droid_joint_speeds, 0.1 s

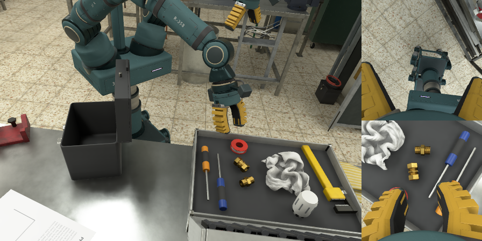R joints -20 52 -11 69 -30 38 34, 756 -69 1085, 49 -4 -87, -7 -100 0, 38. L joints -12 21 0 85 -20 79 17, 546 173 1247, 0 0 -100, 0 -100 0, 87. Torso joints 155. Camera 1051 -539 1537, -56 52 -64, 64 77 7

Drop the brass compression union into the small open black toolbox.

[0.17, 0.46, 0.21, -0.43, -0.23, 0.00, 0.17, 0.58, -0.01, 0.00, 0.00, 0.00, 0.00, 0.00, 0.01, 0.00, 0.000]
